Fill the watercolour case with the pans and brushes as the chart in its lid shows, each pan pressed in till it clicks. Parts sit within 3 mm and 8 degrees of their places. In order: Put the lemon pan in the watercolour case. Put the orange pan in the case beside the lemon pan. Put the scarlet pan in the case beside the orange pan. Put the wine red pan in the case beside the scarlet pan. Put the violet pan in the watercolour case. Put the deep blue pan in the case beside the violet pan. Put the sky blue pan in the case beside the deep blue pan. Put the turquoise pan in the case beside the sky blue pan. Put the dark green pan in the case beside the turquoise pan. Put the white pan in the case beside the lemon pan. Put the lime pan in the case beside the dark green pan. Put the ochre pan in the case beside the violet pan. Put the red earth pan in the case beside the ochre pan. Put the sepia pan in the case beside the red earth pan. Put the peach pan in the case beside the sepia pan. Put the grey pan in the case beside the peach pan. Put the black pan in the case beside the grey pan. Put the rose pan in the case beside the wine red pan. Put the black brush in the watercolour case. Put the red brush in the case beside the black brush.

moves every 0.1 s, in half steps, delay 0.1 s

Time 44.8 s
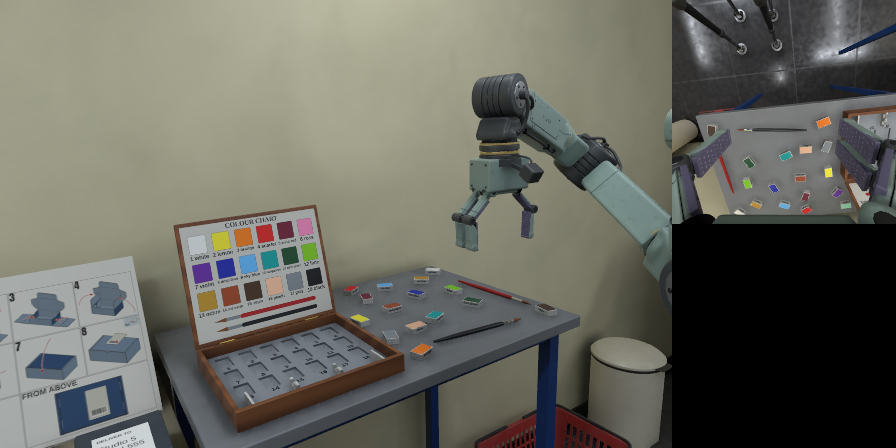C512 R564557446500600500408500461120e628530499

hold
B499502500
B495506500
B490512500
B486519500
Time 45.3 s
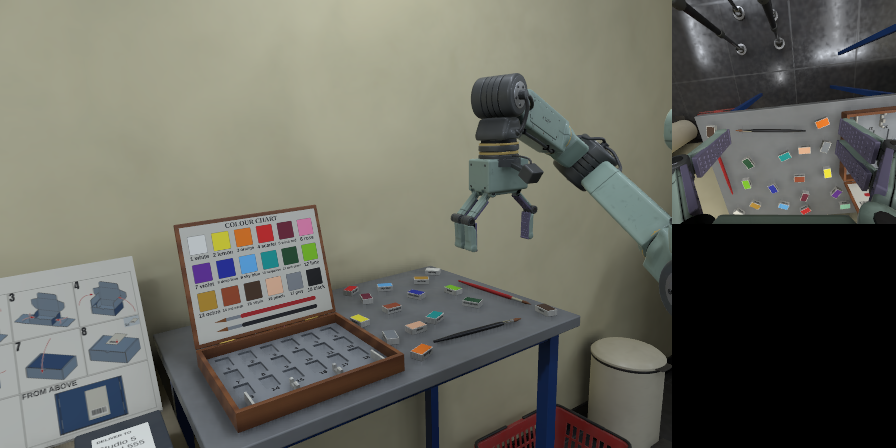C512 R562557442500600500408500461120e627530496

B481525500
B478529500
B474534500
B472537499
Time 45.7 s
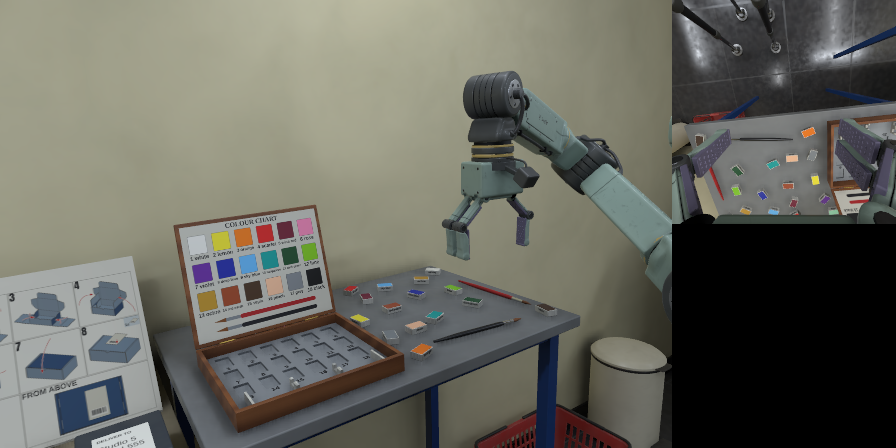C512 R555557430500600500408500461120e619530483

B470540499
B468542500
B468542500
B468541500
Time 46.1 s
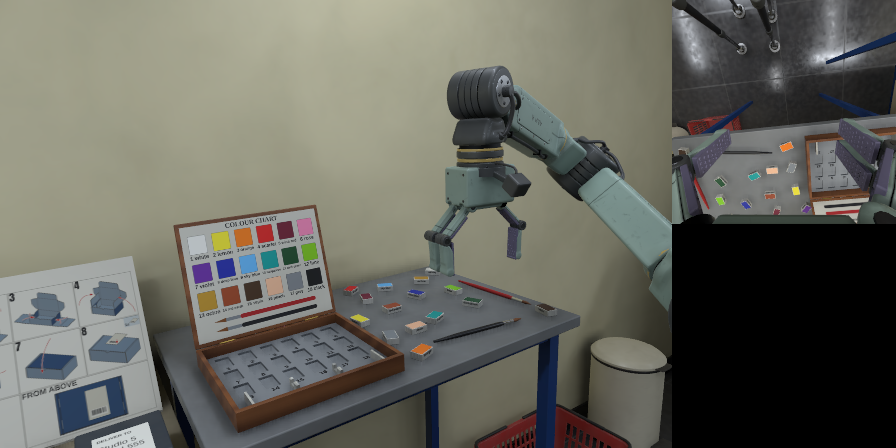C512 R544557411500600500408500461120e608530464

B469540499
B470538500
B473535500
B476532500
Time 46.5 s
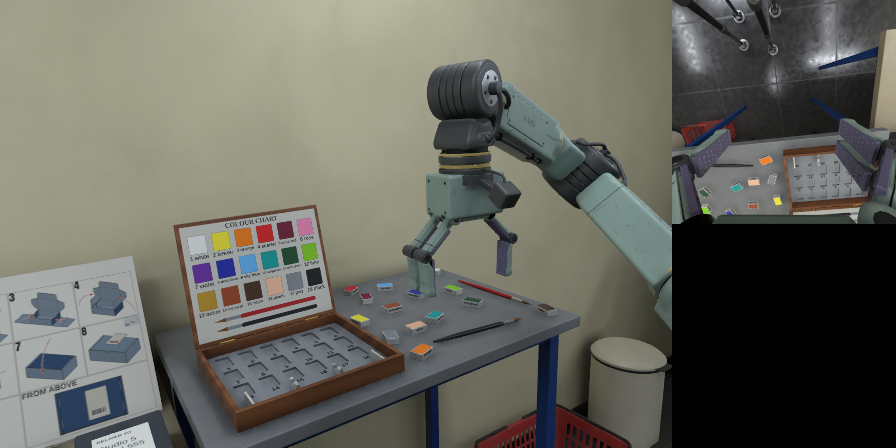C512 R534557393500600500408500461120e598530446

B481526499
B485521500
B489514500
B493508500
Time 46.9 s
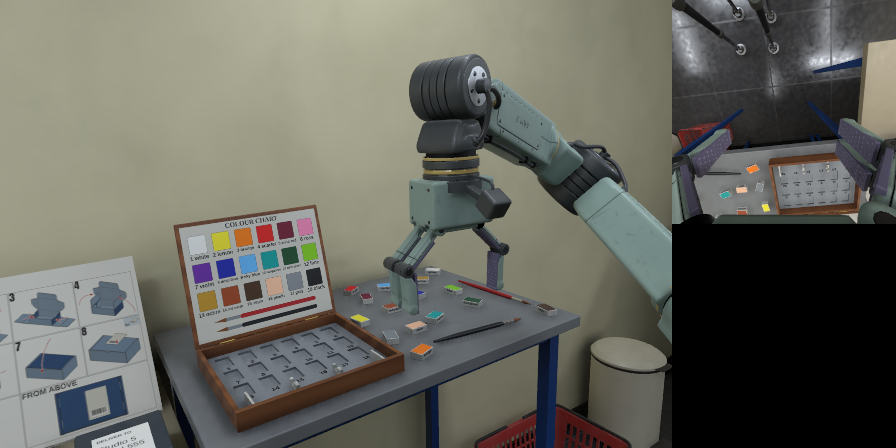C512 R528558383500600500408500461120e592530436

hold
hold
hold
hold
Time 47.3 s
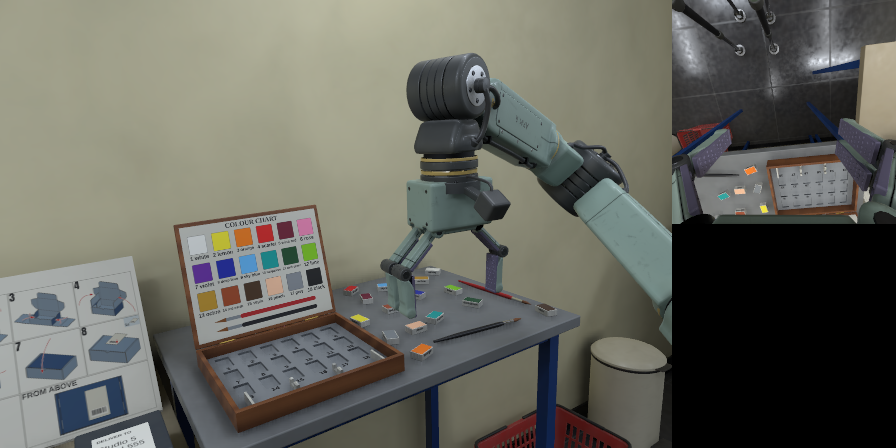C512 R528558382500600500408500461120e592530435

hold
hold
R500500497497500500500
R501502493494502500500
R500502487489504501500e512500502
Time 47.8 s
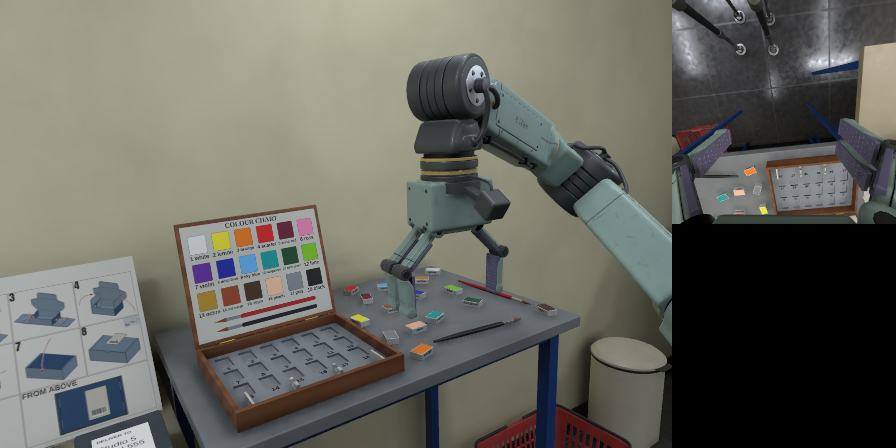C512 R528558381500600498408499462120e592531436

R503502481484504500500e518496500
R504500474480506502500e521500503
R503498469475508502500e525504505
R501496462469510502500e530504505
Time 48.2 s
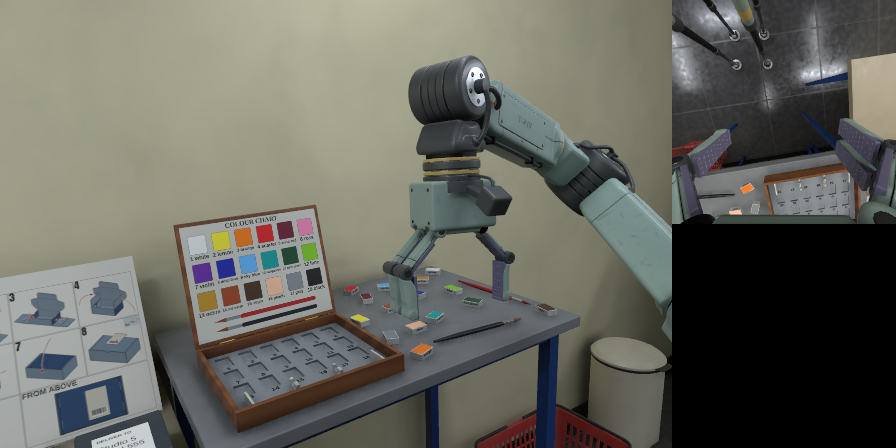C512 R528557375498598481406492468120e597530436

R500490457463512503500e533504505
R498482453458516503500e539506504
R496472452455520504500e544506504
R492462451449524504500e548506502
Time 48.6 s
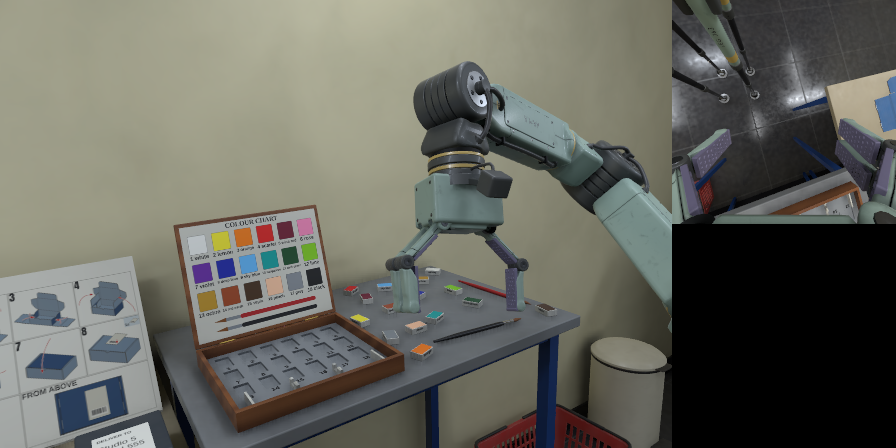C512 R528554366493590457403483481120e604531436

R485448453444528504500e551508502
R478436461441534505500e555510500
R472422471438538505500e559510498
R465408486434542504500e562510495
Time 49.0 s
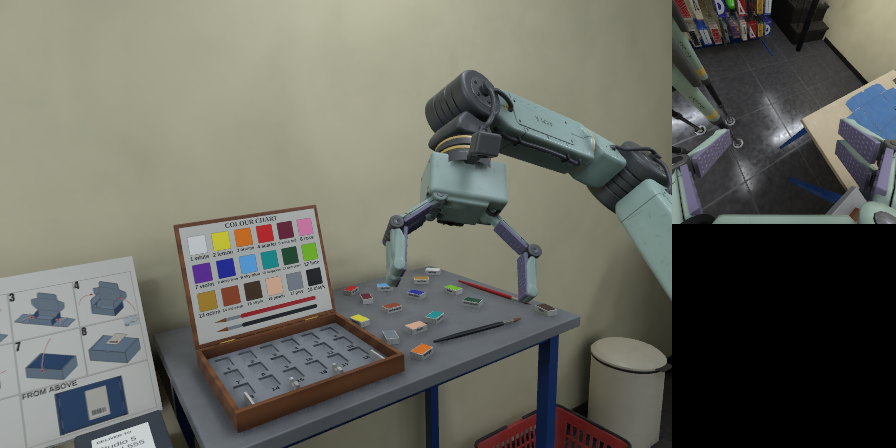C512 R523541357476565428403479513120e616532436

R456398505428546504500e566510491
R450390531425552502500e569510488
R448388558425556502500e570512486
R447386589422562502500e574512481
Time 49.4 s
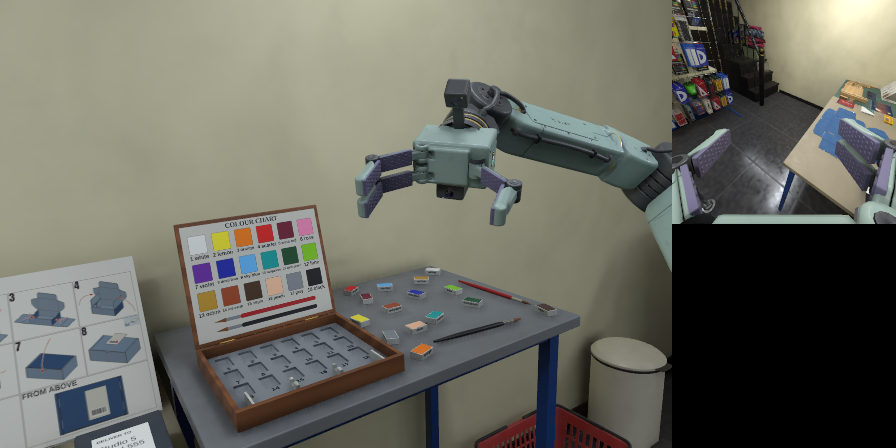C512 R513519363447523419416495554120e630533433

R453394623421566501500e576512476
R462410652419568496500e573512473
R478426668410566491500e569516472
R494438645392550481500
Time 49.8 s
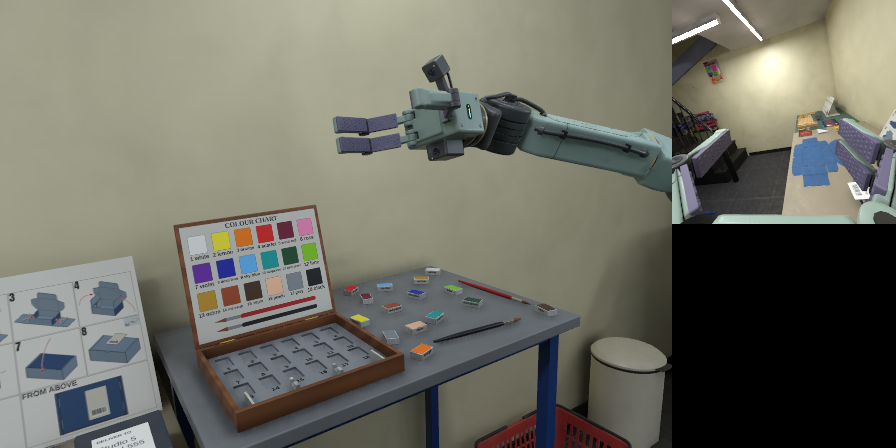C512 R505499393414485452450540577120e645535427

R505452586383522479500
R507462541383502479500
R509474523383492479500
R512486520388490480500
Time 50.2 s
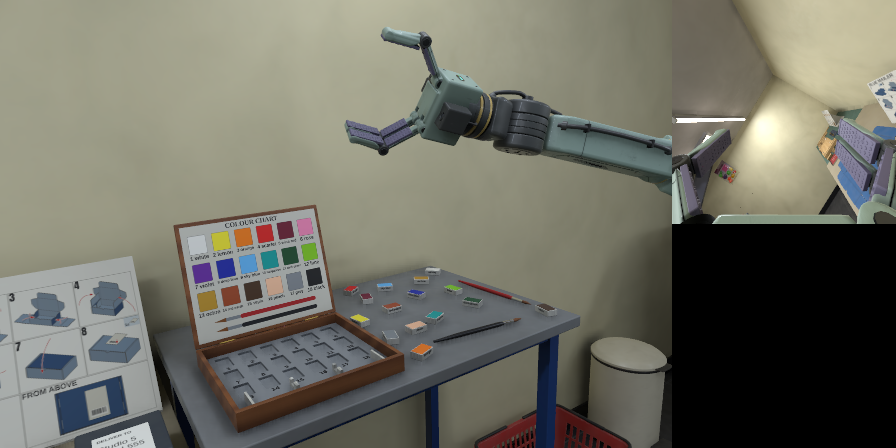C512 R507491406407471478467592521120e649539427

R512496520387490482500e500534516
R509510523388490480500e501528511
R507530532385494478500e505522507
R507556541382500472500
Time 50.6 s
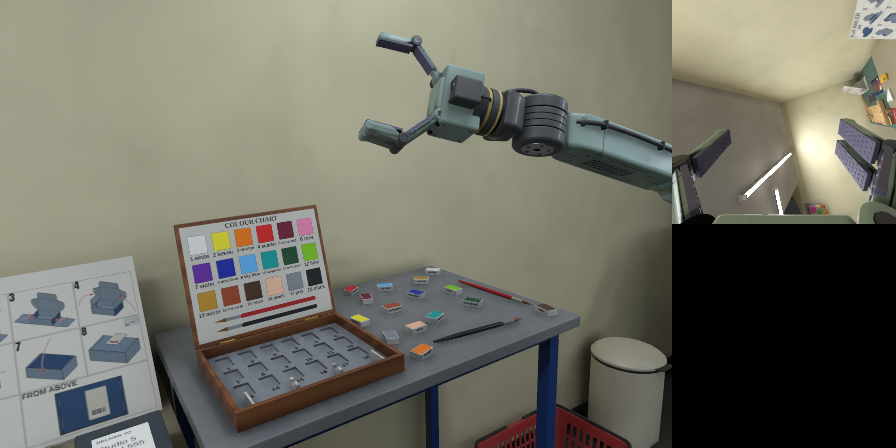C512 R509493411403475496482580442120e650544429

R510576540381504467500e515512495
R513594534382510465500e520504488
R520602525391516462500e516498487
R524600521406524459500e509490489
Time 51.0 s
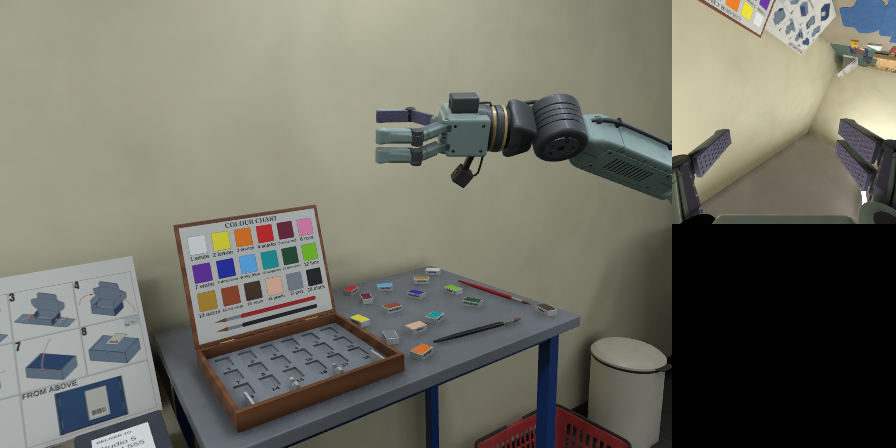C512 R513514419401509514486503401120e653547428

R526578519439526458500e497476492
R523552519468524457500e485464495
R524532518487520460500e480458496
R526526512494518461500e478458495
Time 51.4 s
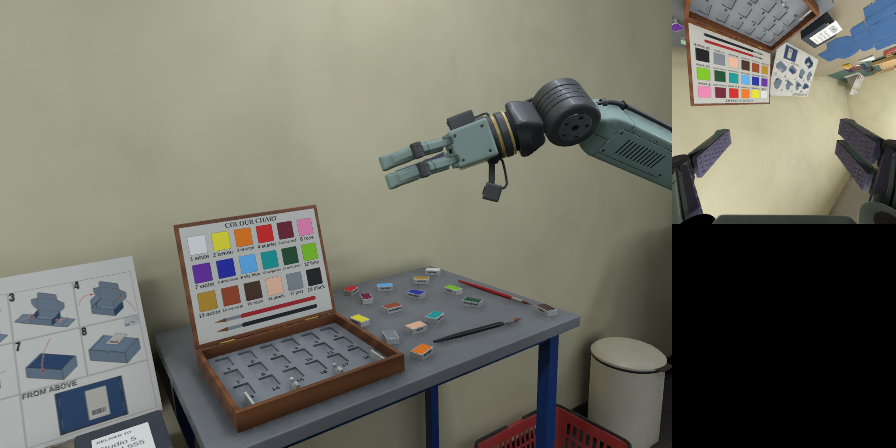C512 R517525422411538523470487406120e651541427

R532520506494516464500e478462495
R533516502495514466500e480466496
R534514497495512469500e481468494
R531512495496510473500e482470493
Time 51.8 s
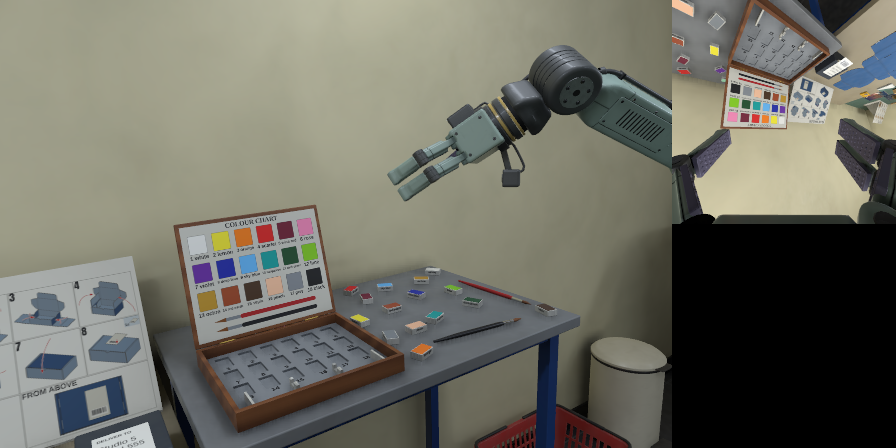C512 R524528423425559530458492410120e647534426

R529508493497508476500e485474493
R529506493498508477500e485478495
R526504494498506480500e487482497
R521502494497504485500e490484497
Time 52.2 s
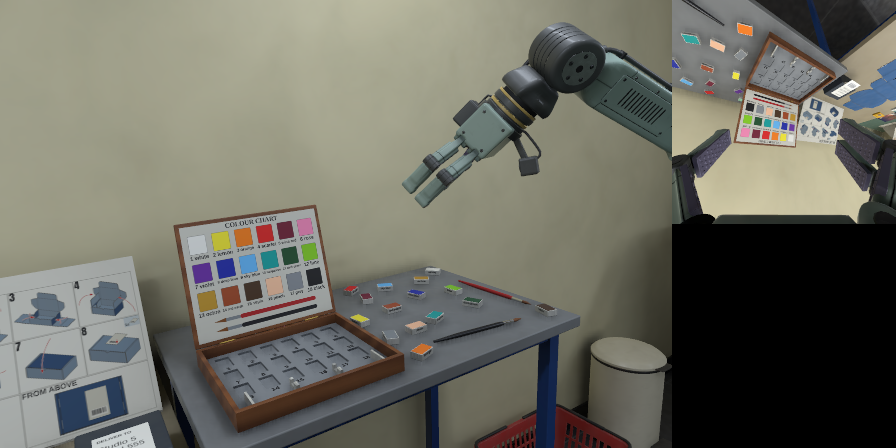C512 R530530422437571533452498412120e645530424

R516502493498504487500e493488496
R512500495499502492500
hold
hold
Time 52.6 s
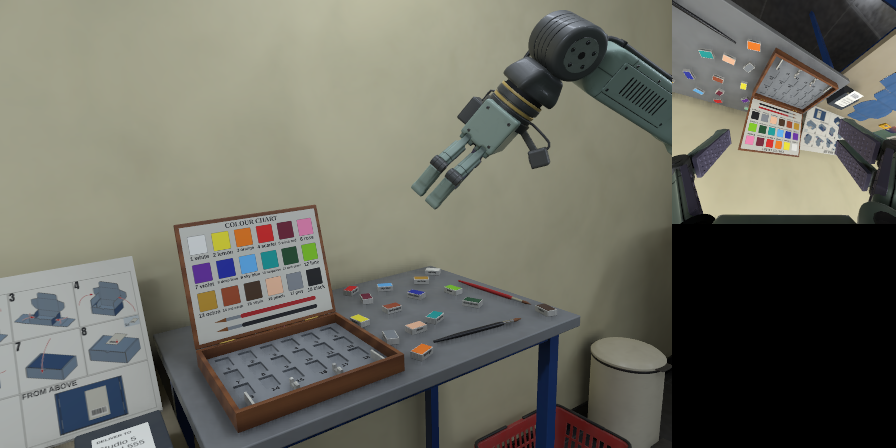C512 R533530420442575533451500413120e644528424

hold
B504500500
B514501500
B529503501
R499504504 B544505501
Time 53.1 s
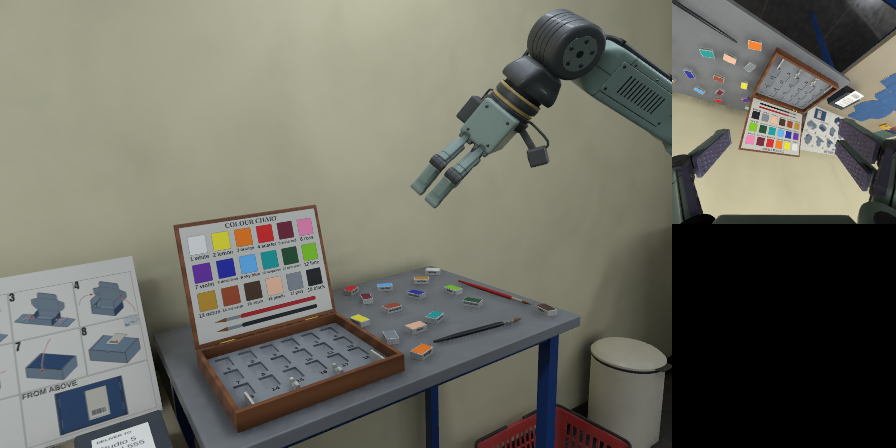C512 R531529425442575533451500413120e641528429

B554506501
B558506501
B557505501
B552505501
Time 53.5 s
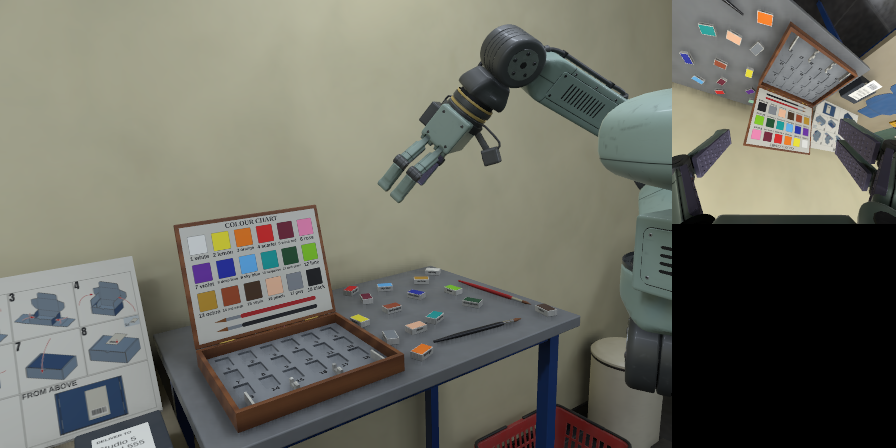C512 R520530444442575533451500413120e629528450

B543504501
B529503501
B515502500
hold
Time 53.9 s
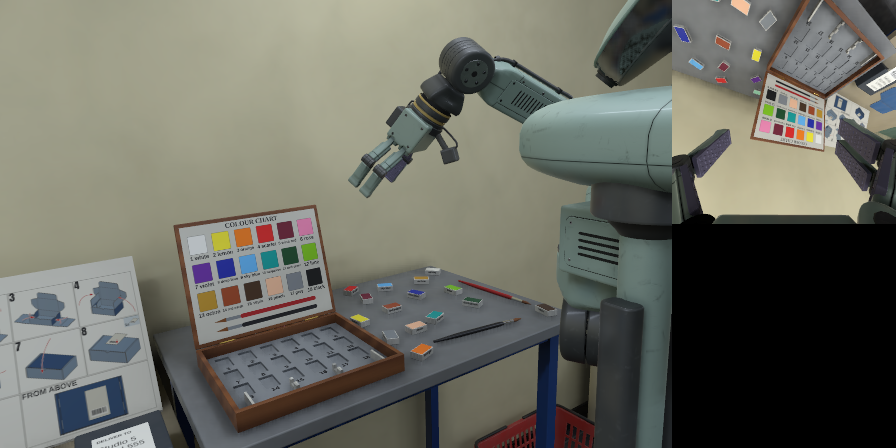C512 R511530459442575532451500413120e622528463

hold
hold
hold
hold
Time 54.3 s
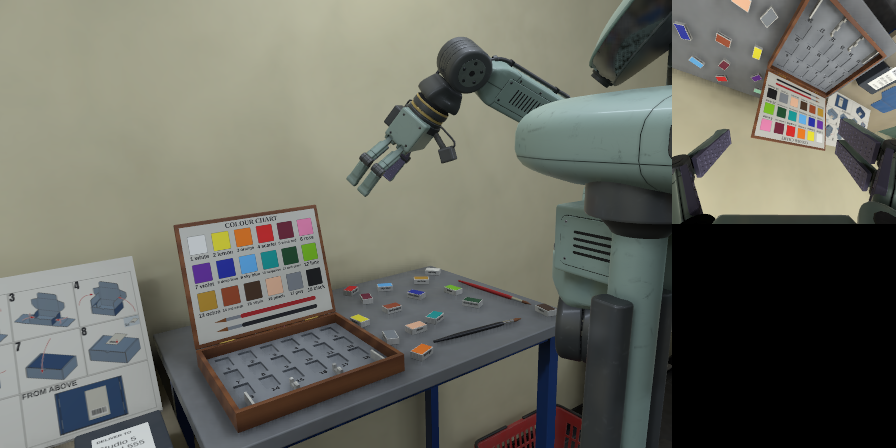C512 R512530458442575532451500413120e622528462

hold
R487516510498496493500e476512522
R473534519495492488500e447526544
R456552530493488481500e420540560
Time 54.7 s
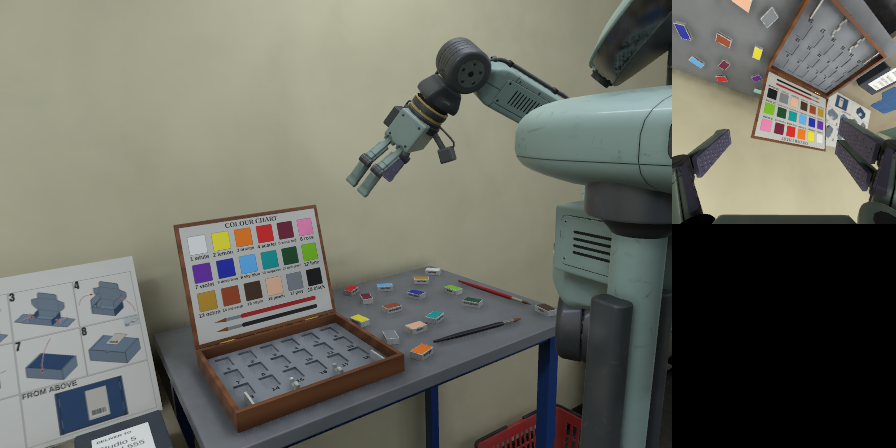C512 R510532459444577531453501412120e617531467

R449560535491484477500e417534550
R445564537490482475500
R449560535488484477500
R461546527492488482500
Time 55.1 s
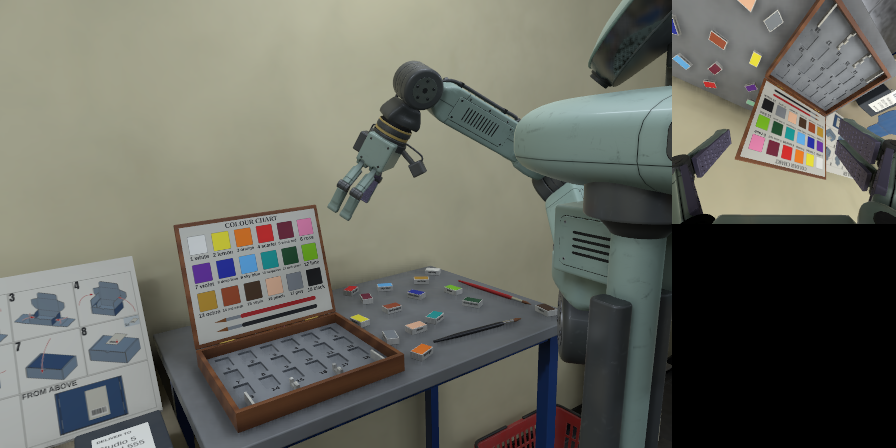C512 R499545467455587518464501407120e601537475

R474530518496492489500
R488516511500496494500
R495508506498498499500
hold
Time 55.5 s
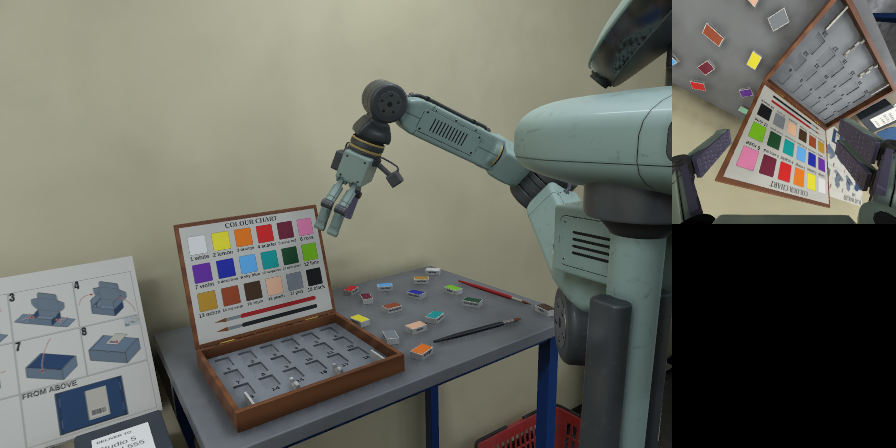C512 R494551470461591513469500405120e596538477

R499500502500500500500
R500500500
hold
hold
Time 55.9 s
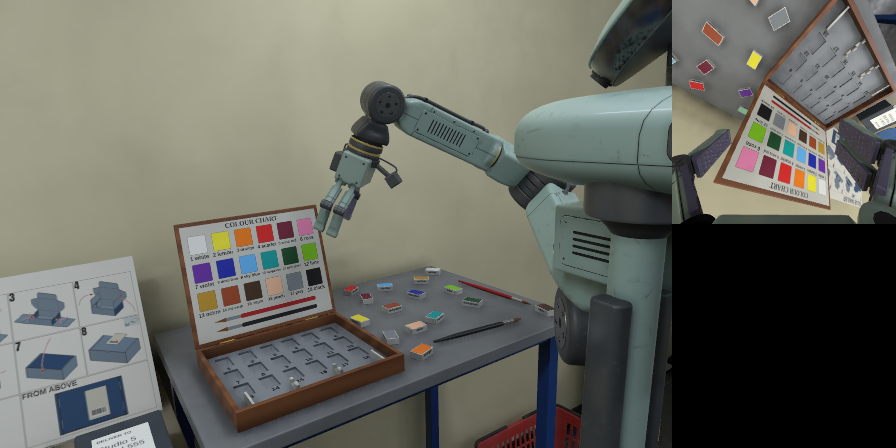C512 R494551470461591513469500405120e596538477

hold
R508510506495504496460
R515524513492510491460
R519548521489518485460e504504501
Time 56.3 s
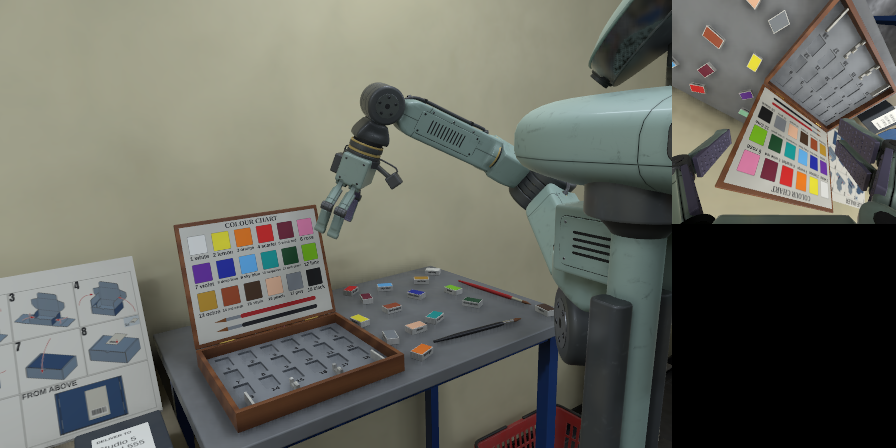C512 R496553472464593511466499406115e596539477

R518568528486522483460e505510504
R520580533486524480460e499516507
R520582533486524480460e496518507
R518580531488524480460
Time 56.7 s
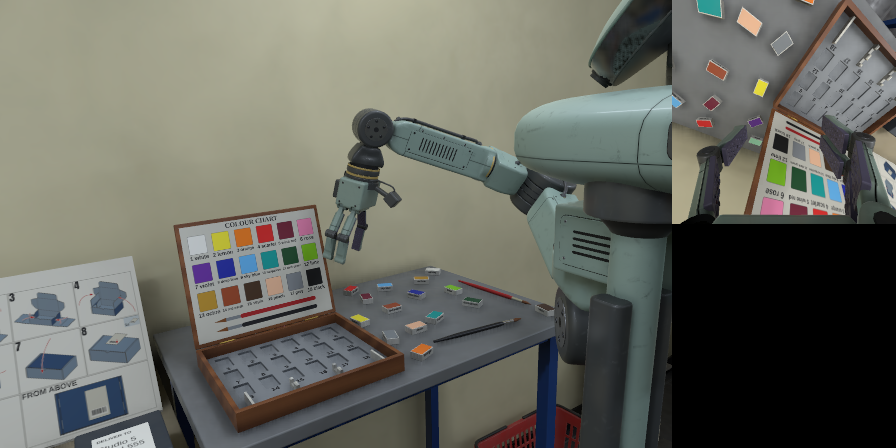C512 R500569478479598506450495414081e597542478

R518582531490526478462
R518582531491526479500
R519580530491524479500e491518508
R516572524495518485500e495516506
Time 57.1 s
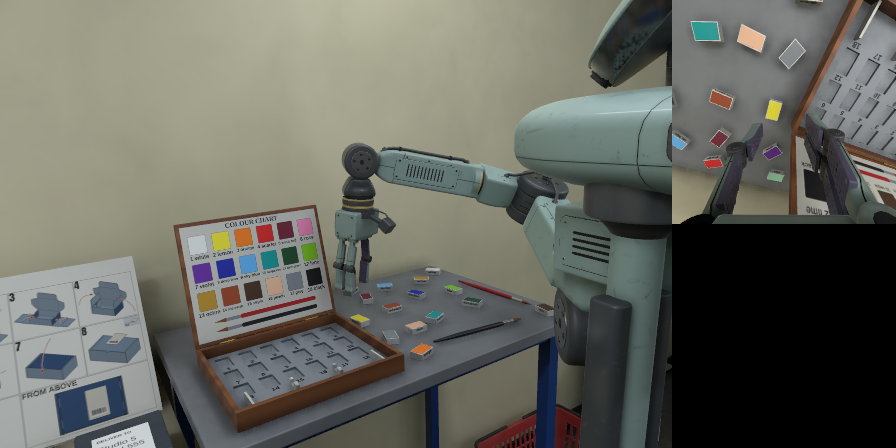C512 R504587485496600501434498425044e594546480

R508558515498512490500
R505542507
R502524501
R500512500500500500500
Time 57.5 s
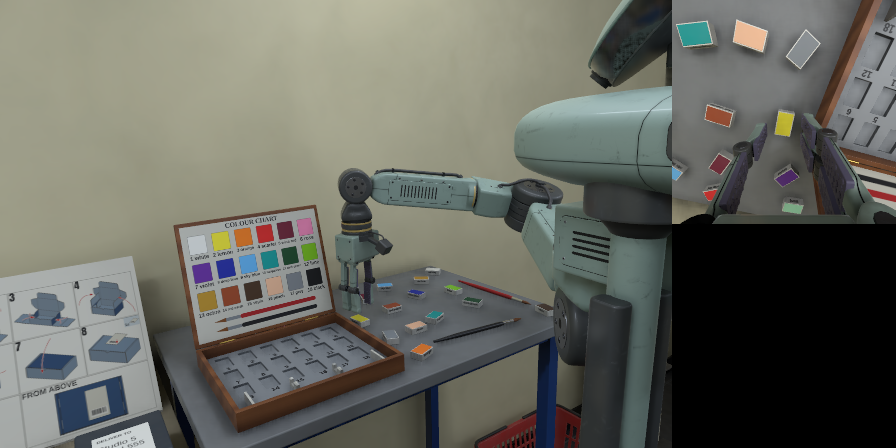C512 R505596487500600500430500428043e594550481

R498506499
R498504499
hold
hold
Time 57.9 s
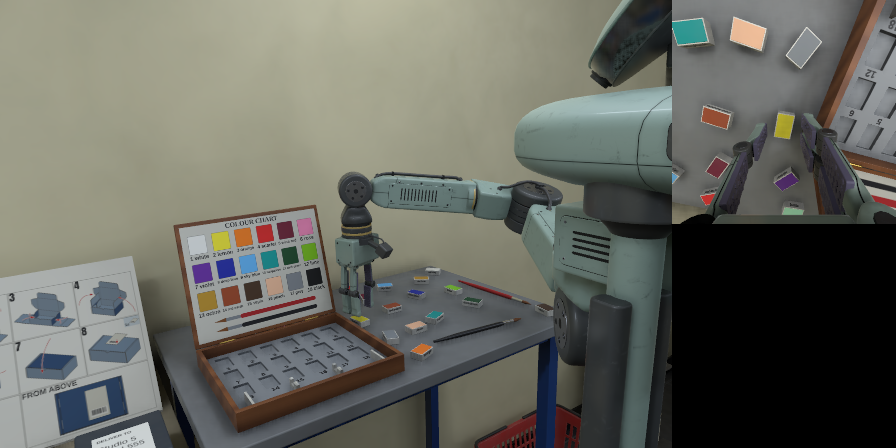C512 R505597487500600500430500428043e594550482

hold
R500512500
R500526500
R500532500
R500528500
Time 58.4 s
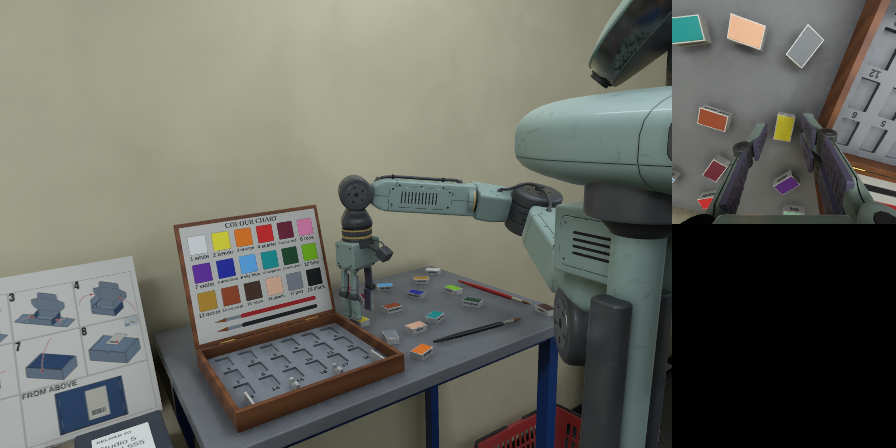C512 R505602487500600500430500428043e594553482

R500516500
hold
hold
R500500500500500500472
hold
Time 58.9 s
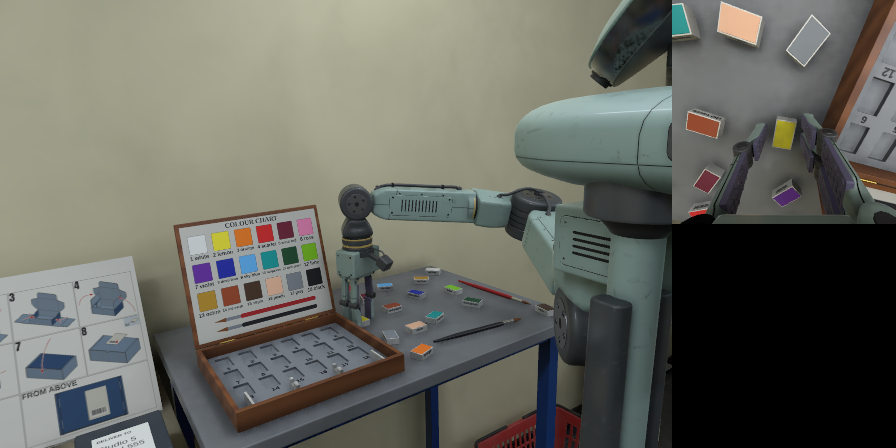C512 R505604487500600500430500428043e594554482

hold
hold
hold
hold
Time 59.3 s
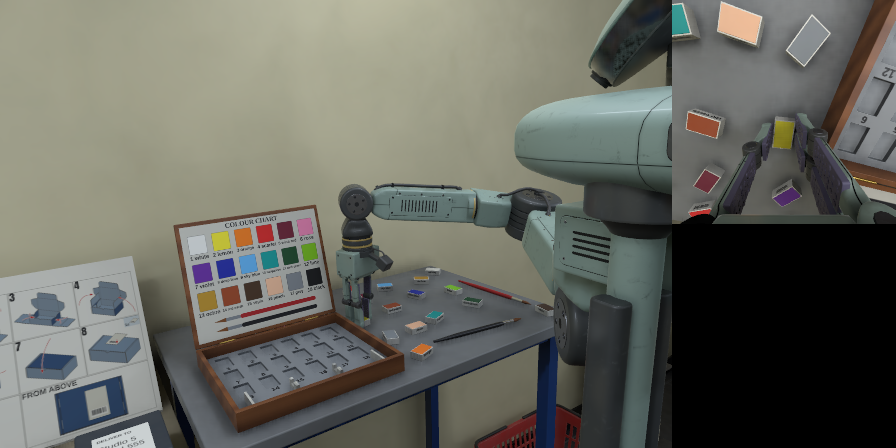C512 R505604487500600500430500429025e594554482

hold
hold
hold
hold
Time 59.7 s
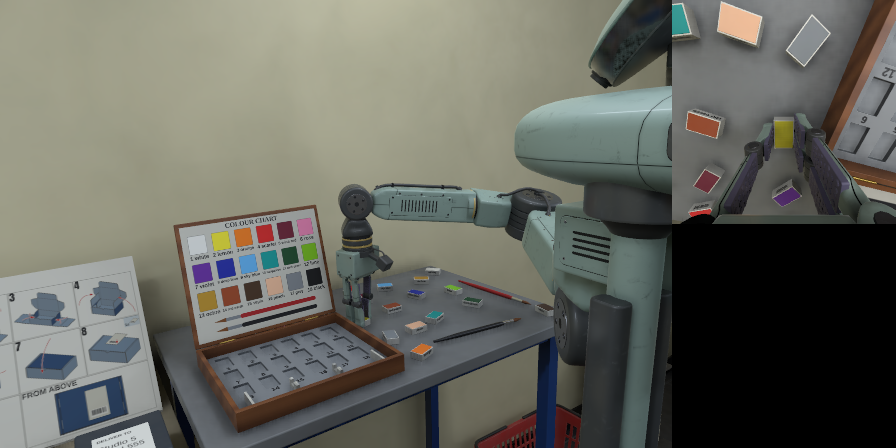C512 R505604487500600500430500429024e594554482

R500498500
R500488500e503488497
R498474499
R491452489500502500500
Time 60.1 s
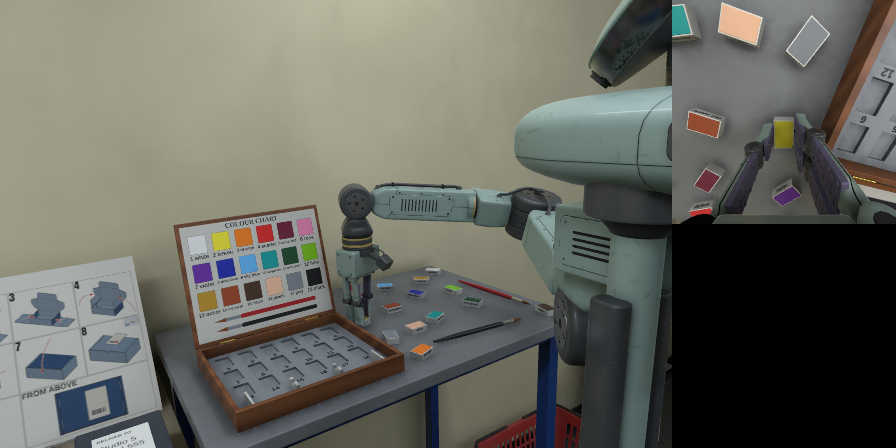C512 R505602487500600500430500428024e594552482

R478436479500504500500
R454442461500508500500e453464494
R432462447500512500500e431468494
R416484441500512500500e417474492
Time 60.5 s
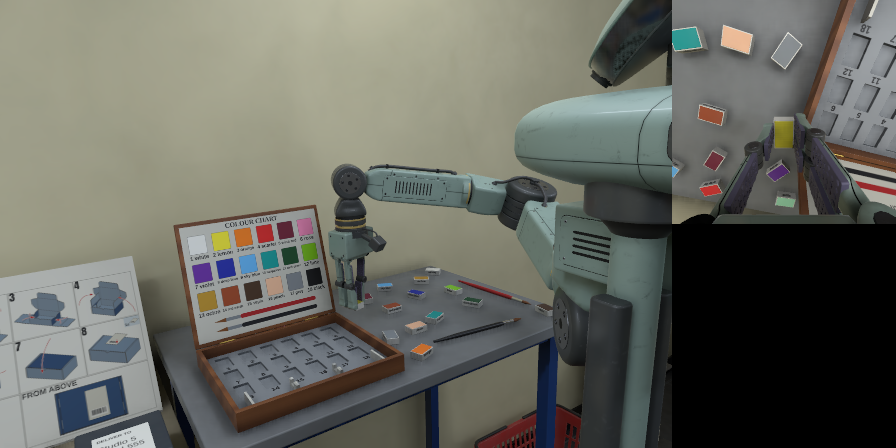C512 R498591481500600500427500432024e584545481

R412496440500512500500e411484490
R409500440500514500500e408490487
R408500442502514501500e408490482
R408500442500512503500e409494477
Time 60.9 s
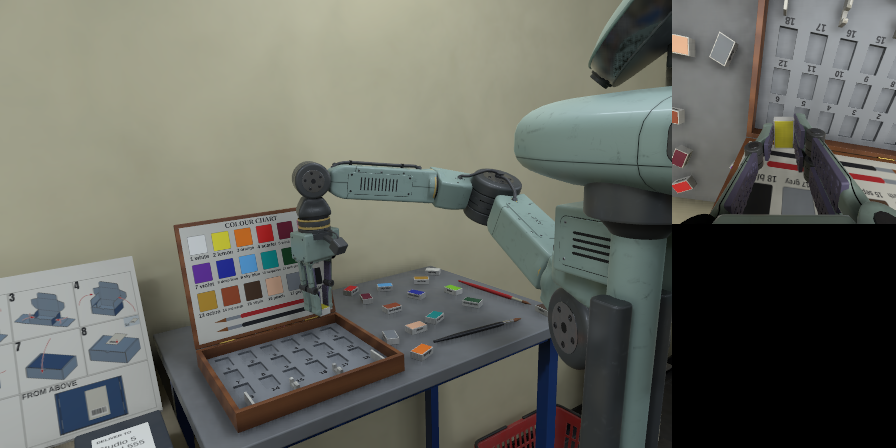C512 R479589468501600500421501439024e564542478

R409502443500512503500e410498473
R408502442499514502500e408498466
R412506443502512501500e411500463
R430520456502510501500e431510470
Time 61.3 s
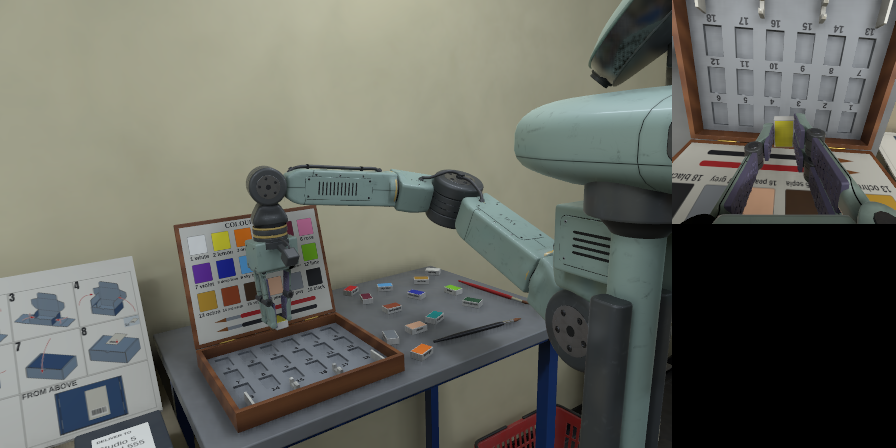C512 R459590456501600499415500447024e545542471

R449532470e453516481
R474532488499504502500
R493524496
R500516500
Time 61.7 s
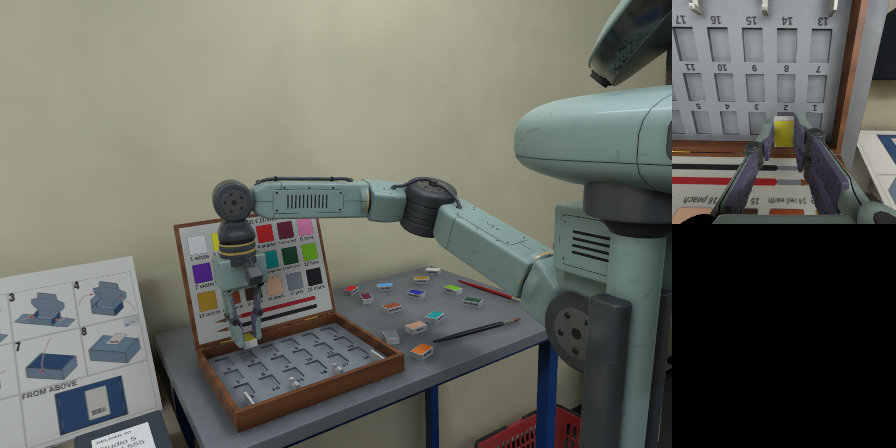C512 R450595450500600500413500451024e538545468

R502508501
R500504500
hold
hold
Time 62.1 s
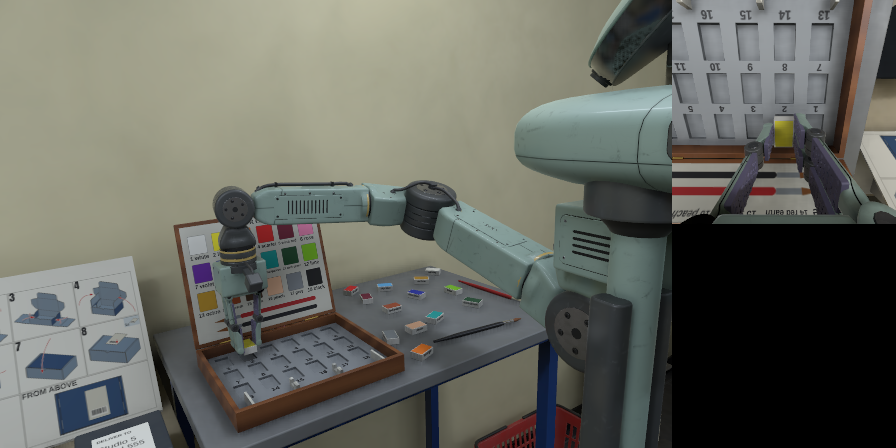C512 R450597450500600500413500451024e538546469

hold
R499508502
R497518503
R499520502
R500516500
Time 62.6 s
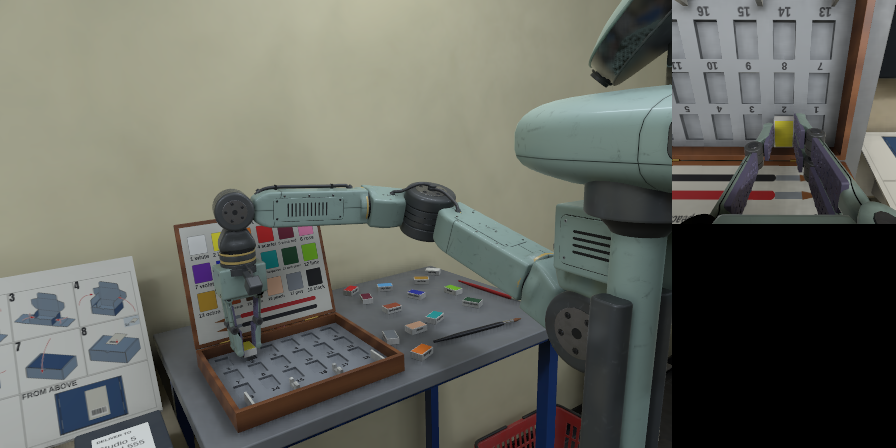C512 R450600450500600500413500451024e538547469

R500514500
R500516500
R500526500
R500534500
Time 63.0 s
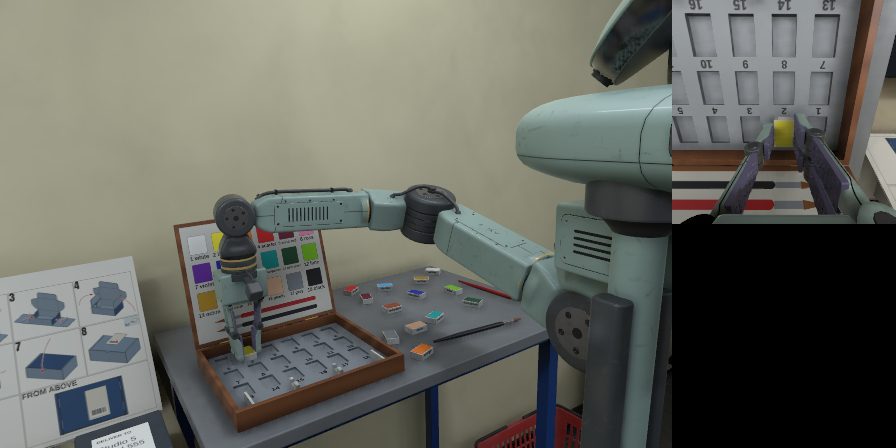C512 R450601450499600501413500451024e538548469

R500538500
R500534500
R499518502e501498498
R500502500e500494497
